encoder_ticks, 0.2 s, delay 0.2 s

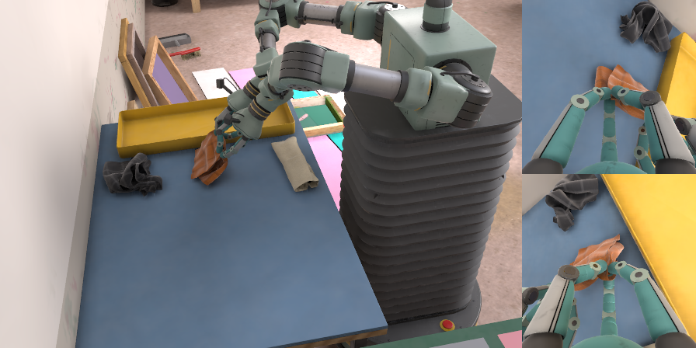R joints 92 39 -107 121 -165 88 36, 569 -164 90, 66 0 -75, -65 -52 -56, 3, tips 0 -12 146, 4 3 147, -11 6 144. L joints 110 -5 -127 100 -141 73 71, 570 -59 90, 66 0 -75, 66 -48 58, 3, tips 0 13 146, 4 -2 147, -11 -5 146. Torso joints 312. Base. Camera 619 1151 961, -10 -78 -62, -98 16 -5
3100,2494,834,3419,172,3052,2462,3,0,-12,146,4,3,147,-11,6,144,3297,1994,600,3182,443,2877,2853,3,0,13,146,4,-2,147,-11,-5,146,312,0,0,2048

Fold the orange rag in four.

3088,2500,823,3455,198,3067,2473,4,0,4,137,-17,-10,130,5,-3,133,3282,1992,606,3216,467,2883,2863,9,0,-3,137,-19,11,129,11,6,132,310,0,0,2048
